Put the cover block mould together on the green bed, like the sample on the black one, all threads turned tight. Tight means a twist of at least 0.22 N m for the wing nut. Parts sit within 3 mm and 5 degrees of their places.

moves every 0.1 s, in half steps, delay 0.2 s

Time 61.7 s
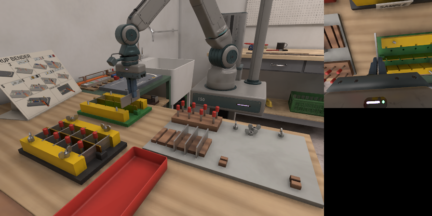C523 R465565427500600500412501547003e526456464

R416496581
R413498582
R413502582
R423510574
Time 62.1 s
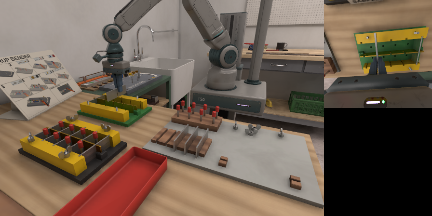C523 R447564443500600499412501547003e517461470

R439520560
R459530540
R481536518
R495532504
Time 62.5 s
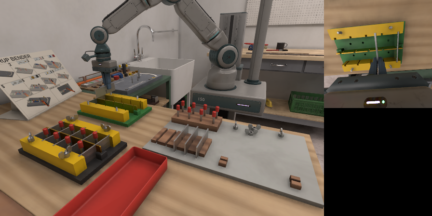C523 R431568458500600499412501547003e508469474

R501518498
hold
hold
hold
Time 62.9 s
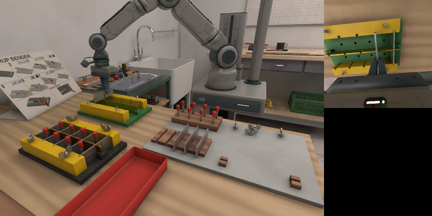C523 R430572459500600499412500547003e506471474

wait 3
R501500498
R499502497
R499504497
R499506497
R501508498
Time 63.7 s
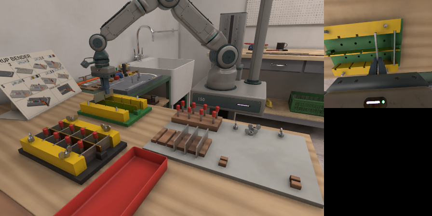C523 R430573458500600499412500547003e506471474

R502510501
R502510501
R500510500
R500510500500498500500
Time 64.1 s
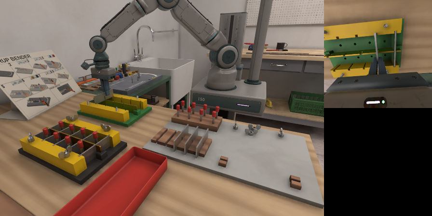C523 R431575458500600499412500547003e505472474

R500510500
R500510500
R501510498
R501512498
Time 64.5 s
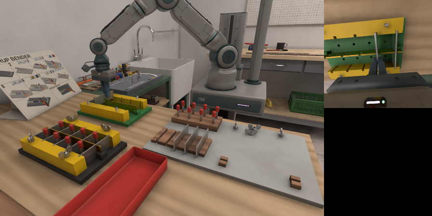C523 R430577458500600499412500547003e504473474

R500512500
R500512500
R500510500
R500510500
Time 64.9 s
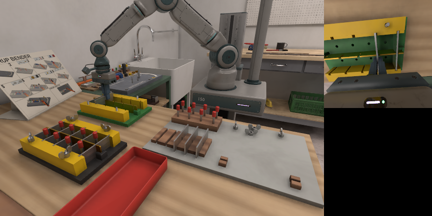C523 R430580458500600500412500547003e503474474

R500512500
R500512500
R501510498
R503510499
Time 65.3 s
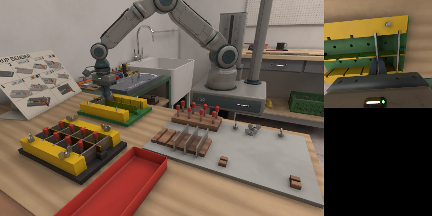C523 R430583458500600500412500547003e502475473

R503508499
hold
R500502500
hold
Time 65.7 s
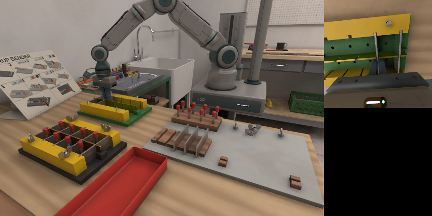C523 R430584458500600499412500547003e502475473

hold
R500502500500500500515
hold
hold
hold
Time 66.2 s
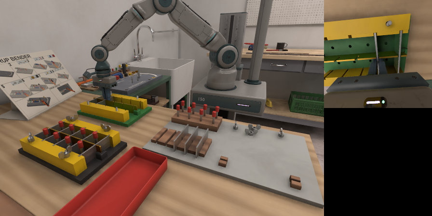C523 R430584458500600499412500547018e502476473

R500490500
R500476500
R506460494
R515448488
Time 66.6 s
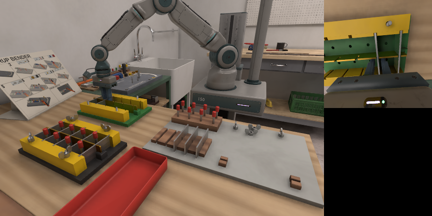C523 R430582458500600499412500547018e502475473

R534450470
R557462449
R574478431
R581488424
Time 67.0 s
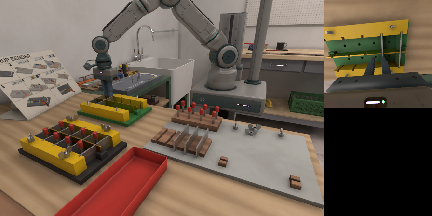C523 R437573452500600499412500547018e510467471

R584494424
R586496425
R586498425
R583498425e539478478
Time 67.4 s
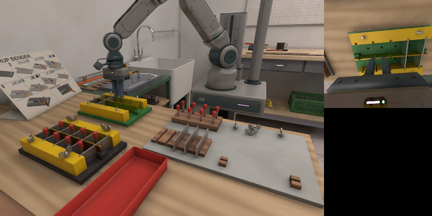C523 R454571437500600499412500547018e520460465

R583498425
R583496425
R584496424
R582496422
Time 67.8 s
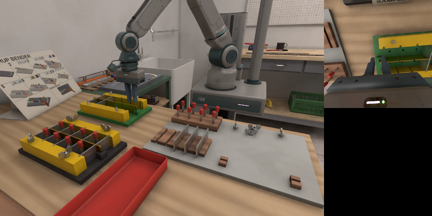C523 R472571422500600500412500547018e528456460

R584498424
R584498424
R584496424
R583496425500502500500
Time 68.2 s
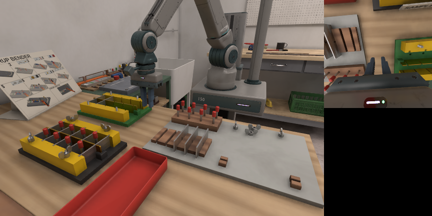C523 R489570406500600500412500547018e536454454

R583498425
R583502425
R577508431
R565518442
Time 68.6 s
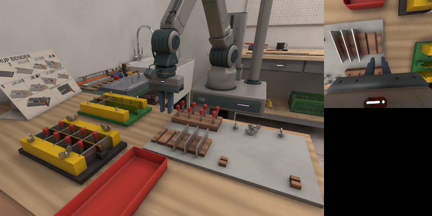C523 R507570391500600500412500548018e543454447

R544528459
R520536480
R506530494
R500516500
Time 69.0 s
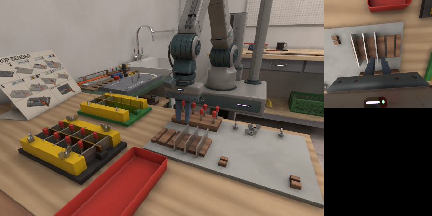C523 R517575382500600500412500548018e545456440

hold
hold
R499500502
hold
hold
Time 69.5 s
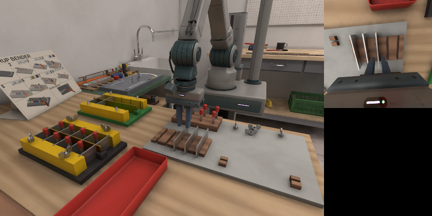C523 R517577382500600500412500548018e544457439

hold
R500514500
R500530500
R500540500
R500538500
R500524500
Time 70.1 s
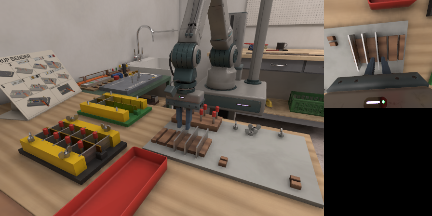C523 R516581382500600500412500548018e543459437

R500510500
hold
hold
hold
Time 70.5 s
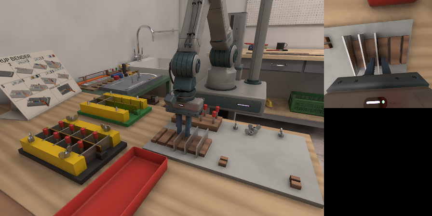C523 R516585382500600500412500548018e542461435

R500500500500500500482
hold
hold
hold
R500498500
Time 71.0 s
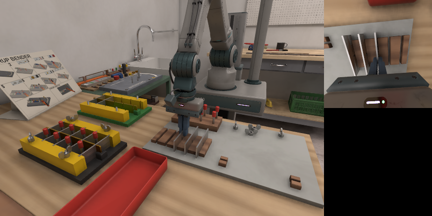C523 R517586382500600500412500548003e542461435

R500484500
R499464502
R492434509
R481414518
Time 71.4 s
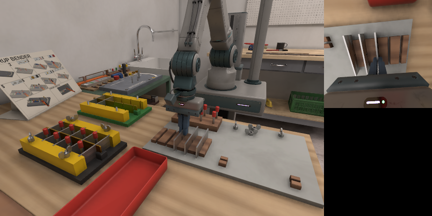C523 R517582382500600500412500548003e543459437

R460418539
R441440557
R427466571
R421484577
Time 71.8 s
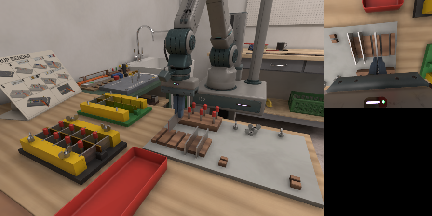C523 R509567389500600500412500548003e545453448

R418494580
R417496579
R417496579500500500500
R418498580
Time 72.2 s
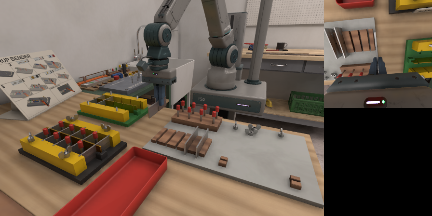C523 R492565405500600500412500548003e540451455

R418498580
R418496580
R419496579
R419496579
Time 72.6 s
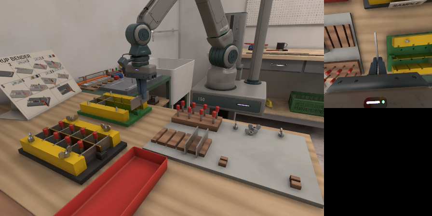C523 R475565421500600499412500547003e534453461

R417498579
R418498580
R419500579e454524534
R422504575
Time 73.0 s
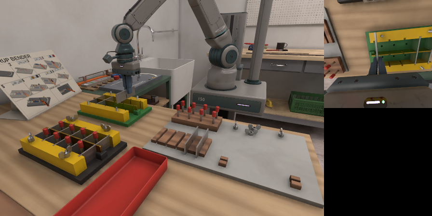C523 R458564437500600499412501548003e525456466

R434514564
R450526546
R474534526
R491536511
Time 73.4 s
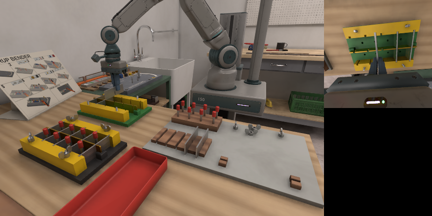C523 R444567450500600499412501548003e516462471

R500524500500498500500
R501510498
hold
hold
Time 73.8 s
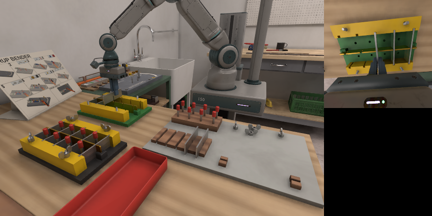C523 R443572452500600499412500547003e513464471

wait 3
R501500498
R503502499
R503504499
R500504500
R500506500
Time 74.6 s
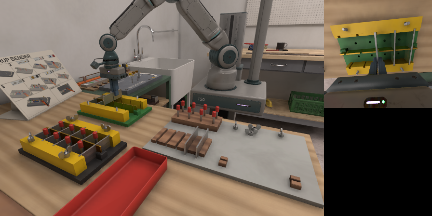C523 R443573452500600499412500547003e513464471

R500510500
R500512500
R500512500
R501512498
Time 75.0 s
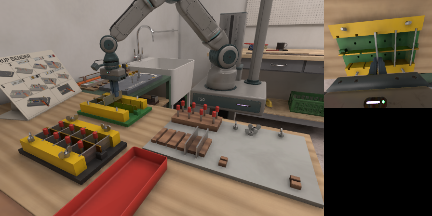C523 R443575452500600499412500547003e512465471

R501510498
R500510500
R500510500
R500512500
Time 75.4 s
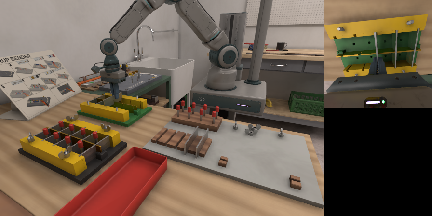C523 R443577452500600500412500547003e511466471

R500510500
R502510501
R502510501
R501512498
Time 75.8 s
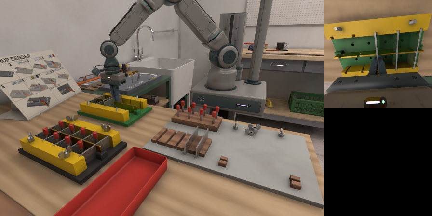C523 R443580452500600499412500547003e510467471

R501512498
R501512498
R502510501
R502510501
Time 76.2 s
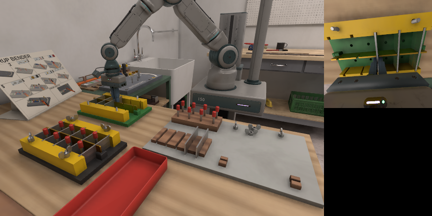C523 R443582452500600499412500547003e509468470

R500508500
R501504498
hold
hold
